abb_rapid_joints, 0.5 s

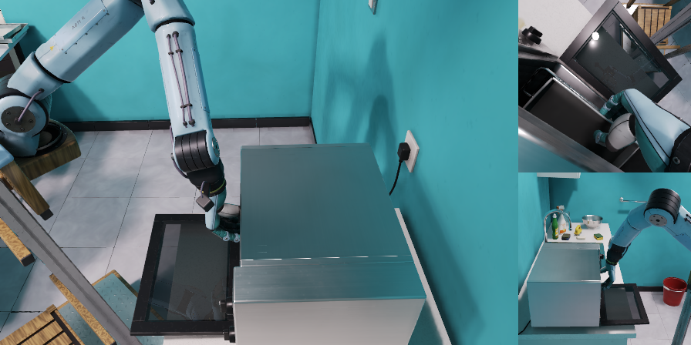R joints 30 49 -55 118 79 46 85, 401 -593 153, 59 -52 -62, -47 40 -79, 32, tips 15 23 124, 21 70 125, 4 70 125, -12 70 121, -28 72 109. Torso joints 803. Camera -73 -1088 893, 55 53 -64, 69 -73 -1
MoveAbsJ [30.2,49.0,-55.2,117.9,79.4,46.0,84.6], vmax, fine, tool0;
g_MoveTo 31.9;
Set_thumb [14.7,23.4,123.9];
Set_index [20.8,70.4,125.4];
Set_middle [3.9,70.2,125.2];
Set_ring [-12.1,70.3,121.3];
Set_little [-27.7,71.9,109.3];
Set_torso [803.0];

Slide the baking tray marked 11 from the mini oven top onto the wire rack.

MoveAbsJ [27.4,49.7,-59.4,116.9,69.1,49.2,92.7], vmax, fine, tool0;
g_MoveTo 44.0;
Set_thumb [14.7,15.9,124.9];
Set_index [20.7,78.6,125.5];
Set_middle [3.9,77.9,125.2];
Set_ring [-12.1,78.0,121.3];
Set_little [-27.7,80.2,109.3];
